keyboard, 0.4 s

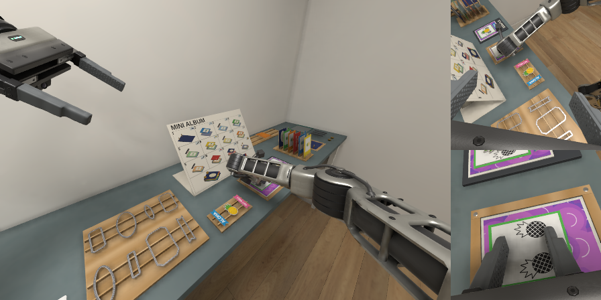R 151 426 541, 54 69 48, 67 -1 -74, 44. L -224 41 285, 76 61 23, 3 31 -95, 110. Base. Camera 1245, 0 46 89, 100 0 0

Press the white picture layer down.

R> f5
